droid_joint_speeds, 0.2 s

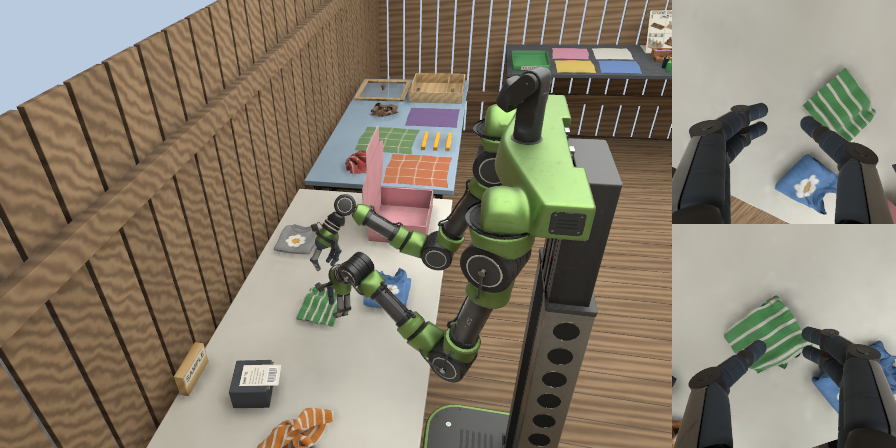R joints 6 17 101 36 -88 124, 621 -209 146, 16 1 -99, -54 -84 -9, 39, tips 0 -29 146, 12 28 147, -12 28 147. L joints -24 6 118 13 -78 153, 524 12 162, 21 0 -98, 62 -77 14, 36, tips 0 27 145, 12 -26 146, -12 -26 146. Torso joints 635. Base. Camera 152 1161 1299, 24 -79 -56, -97 -24 -7

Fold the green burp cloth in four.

[0.02, 0.11, -0.38, 0.18, -0.24, -0.62, 0.66, 0.000, 0.000, 0.000, 0.000, 0.009, 0.000, 0.000, 0.009, 0.000, 0.00, 0.00, 0.00, 0.00, 0.00, 0.00, 0.71, 0.000, 0.000, 0.000, 0.000, 0.000, 0.000, 0.000, 0.000, 0.000, 0.000, 0.000, 0.000, 0.00]
